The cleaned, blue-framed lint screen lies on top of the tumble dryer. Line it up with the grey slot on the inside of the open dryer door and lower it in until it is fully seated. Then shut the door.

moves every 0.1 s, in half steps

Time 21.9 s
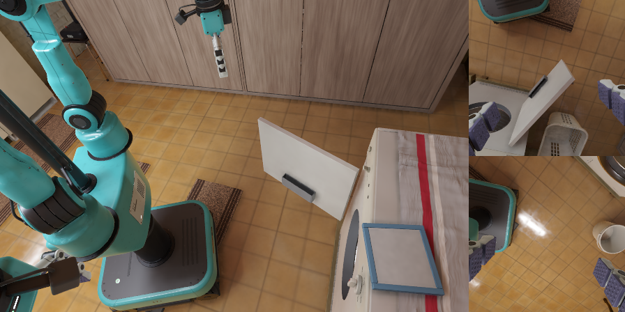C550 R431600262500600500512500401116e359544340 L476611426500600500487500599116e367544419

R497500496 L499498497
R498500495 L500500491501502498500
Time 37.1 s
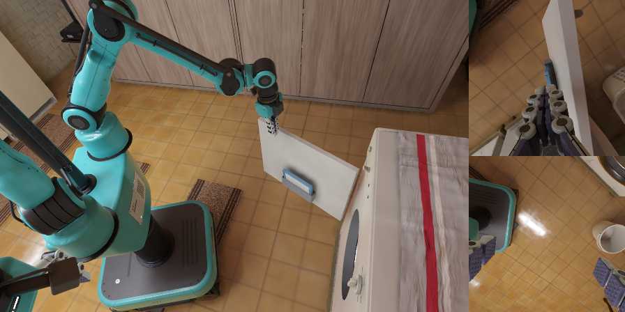C550 R431600262500600500512500401116e358544340 L510681422506600504570493571000e416566418

L530464584497500510500
L539486597496500507500
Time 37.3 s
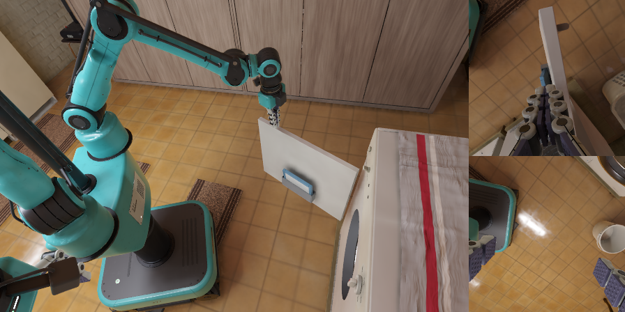C550 R431600262500600500512500401116e358544340 L513678429503600503570496571000e416567420

L541508598495500506500
L538524587495500506500
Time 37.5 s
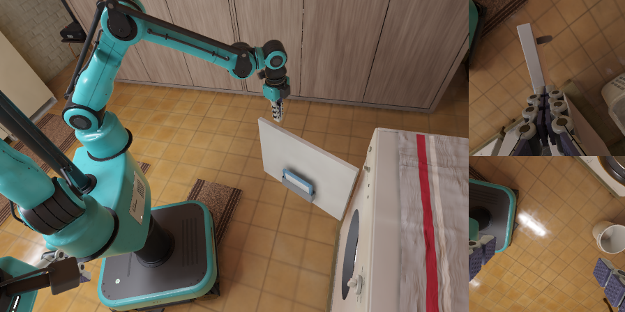C550 R431600262500600500512500401116e358544340 L516679437501600501570498571000e419570424

L526544566495500506500
L516560541496500505500
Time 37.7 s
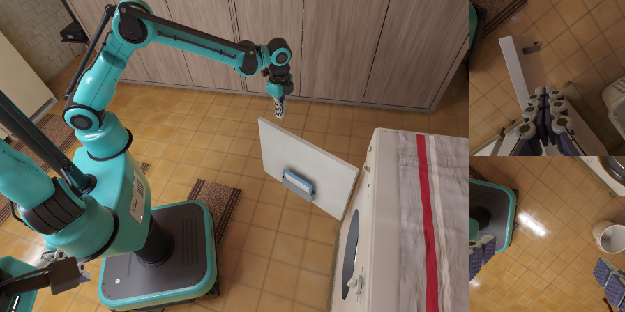C550 R431600262500600500512500401116e358544340 L518683443499600499570501571000e423574427

L504572520496500505500
L496574503496500505500
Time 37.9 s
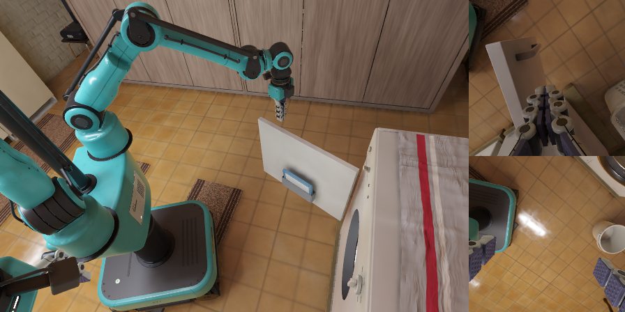C550 R431600262500600500512500401116e358544340 L519689444498600498570503571000e426578429

L493564496
L495550493496500503500
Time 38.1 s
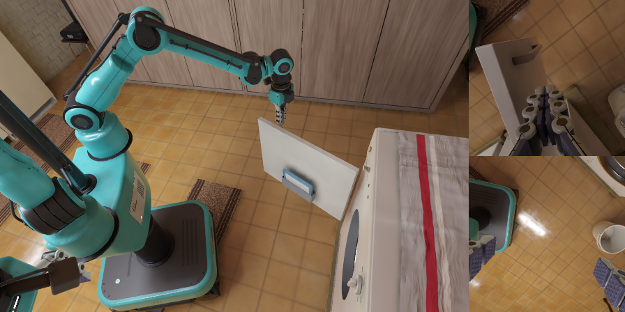C550 R431600262500600500512500401116e358544340 L518693444497600497570504571000e428581430

L495530496
L497514496
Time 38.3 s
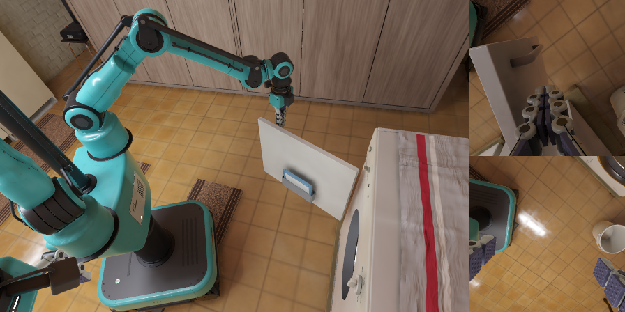C550 R431600262500600500512500401116e358544340 L518697444497600496570505571000e429583430

hold
hold
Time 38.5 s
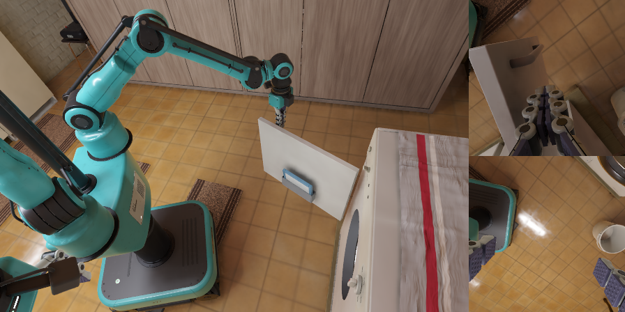C550 R431600262500600500512500401116e358544340 L518698444496600496570505571000e429584430

hold
L493498492
L486498484500496500500
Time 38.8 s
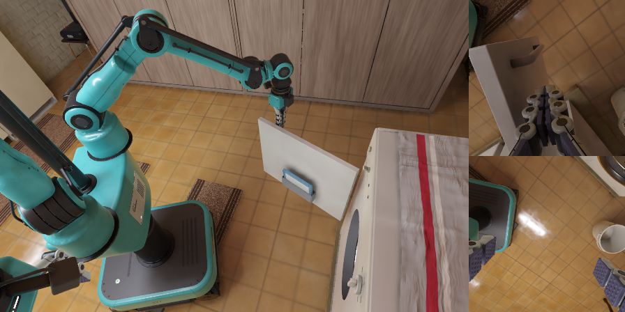C550 R431600262500600500512500401116e358544340 L518698444496600496570505571000e429584430

L470496470499492502500
L456496454498484504500
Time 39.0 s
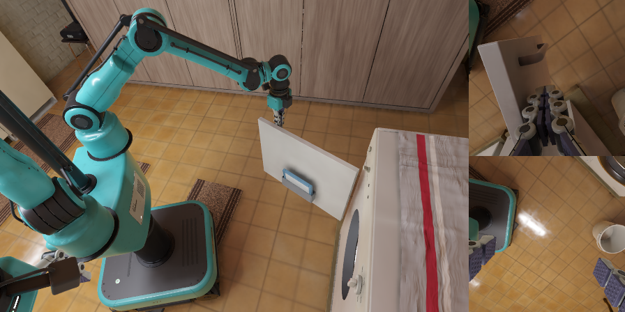C550 R431600262500600500512500401116e358544340 L516698441496600496568506573000e429582429

L439496433495476506500
L428496416492468507500
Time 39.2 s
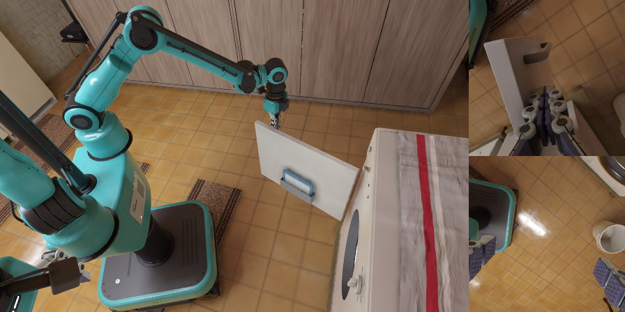C550 R431600262500600500512500401116e358544340 L511698436495600494563508577000e427580428

L423496402488462507500
L421498393488458507500
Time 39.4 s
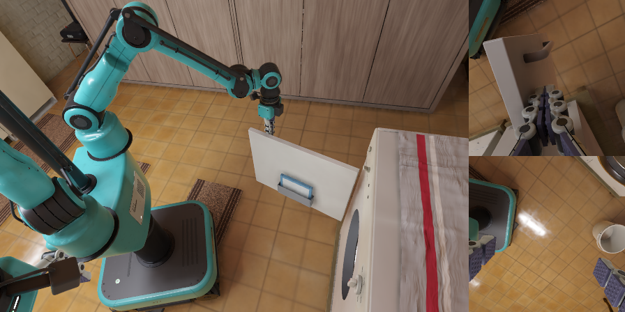C550 R431600262500600500512500401116e358544340 L505697428494599490555511583000e425576425

L425498384485456508500
L431498377485454508500
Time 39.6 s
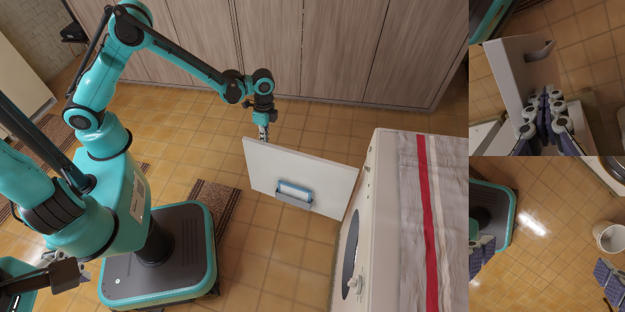C550 R431600262500600500512500401116e358544340 L499698419494599486544515589000e422573423

L440498373485454508500
L446498369484454506500
